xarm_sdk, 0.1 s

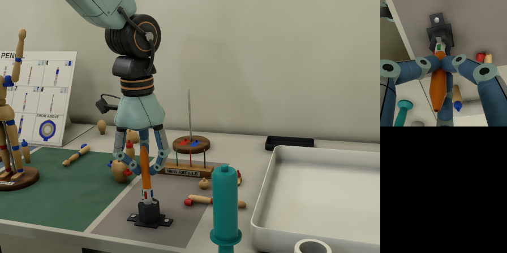R 353 -66 876, 0 0 -100, 90 -43 0, 7, tips 0 -13 143, 6 1 145, -12 10 145. Base. Camera -174 -542 1202, 78 54 -33, 56 -83 -4
arm.set_servo_cartesian([353.2, -65.7, 875.6, -180.0, -0.1, 64.8])
arm.set_gripper_position(44)
arm.move_thumb(0.0, -13.4, 143.4)
arm.move_index(5.7, 0.9, 144.9)
arm.move_middle(-12.0, 10.2, 145.3)
base.move(0.0, 0.0, 0.0)

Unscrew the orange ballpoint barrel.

arm.set_servo_cartesian([351.5, -66.0, 876.6, -180.0, -0.1, 90.5])
arm.set_gripper_position(83)
arm.move_thumb(0.0, 3.7, 133.3)
arm.move_index(-21.7, -12.7, 121.1)
arm.move_middle(14.6, -8.8, 124.2)
base.move(-0.2, 0.0, 0.0)
